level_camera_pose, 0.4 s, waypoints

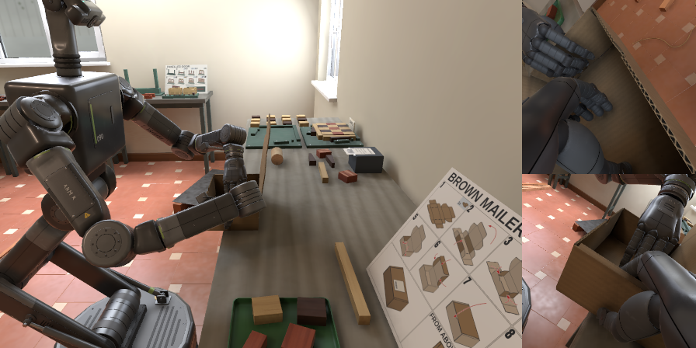R -109 499 819, -23 94 24, -12 -28 95, 4, tips 15 39 123, 22 60 125, 4 57 123, -13 56 120, -27 58 109. L -102 507 978, 7 100 -1, 2 1 100, 68, tips 14 -5 124, 20 -87 125, 4 -89 125, -13 -89 122, -27 -89 109. Base. Camera 1304, -1 39 92, 100 2 0
R473625455477594524488472595004t500500500i500500500m500500500r500500500l500500500 L474627495507600499502501600068t500500500i500500500m500500500r500500500l500500500 B500500500

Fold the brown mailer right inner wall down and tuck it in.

R473626455466591524487470595000t500510497i498490496m500496498l500501500 L474629495507600500502500600067t501499500i501500500l499498499
